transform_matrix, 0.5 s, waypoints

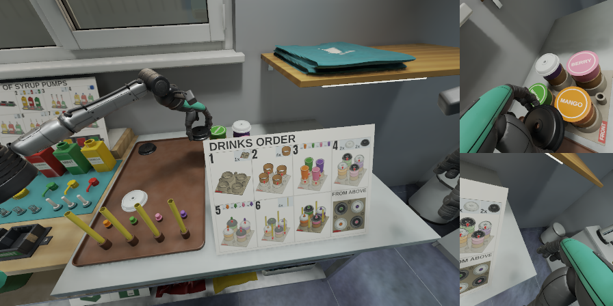R 426 -284 235, 0 0 -100, 89 -46 0, 96, tips 15 -12 123, 21 106 124, 4 106 125, -13 107 122, -28 104 102. L 607 274 169, 1 0 -100, -94 33 -1, 73, tips 15 -1 124, 24 -89 125, 6 -89 125, -10 -41 60, -21 -40 54. Base. Camera 151 24 484, 73 23 -64, 27 -96 -4
right matrix: 0.456 0.890 0.000 0.426 0.890 -0.456 -0.003 -0.284 -0.003 0.001 -1.000 0.235; gripper: 0.096; thumb: 0.015 -0.012 0.123; index: 0.021 0.106 0.124; middle: 0.004 0.106 0.125; ring: -0.013 0.107 0.122; little: -0.028 0.104 0.102
left matrix: -0.334 -0.943 0.008 0.607 -0.943 0.334 -0.003 0.274 0.000 -0.008 -1.000 0.169; gripper: 0.073; thumb: 0.015 -0.001 0.124; index: 0.024 -0.089 0.125; middle: 0.006 -0.089 0.125; ring: -0.010 -0.041 0.060; little: -0.021 -0.040 0.054
base: 0.000 0.000 0.000

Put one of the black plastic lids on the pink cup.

right matrix: 0.456 0.890 0.000 0.426 0.890 -0.456 -0.002 -0.284 -0.002 0.001 -1.000 0.235
left matrix: -0.419 -0.908 0.005 0.657 -0.908 0.419 -0.010 0.114 0.007 -0.009 -1.000 0.193; gripper: 0.058; thumb: 0.016 -0.007 0.125; index: 0.023 -0.085 0.125; middle: 0.006 -0.087 0.125
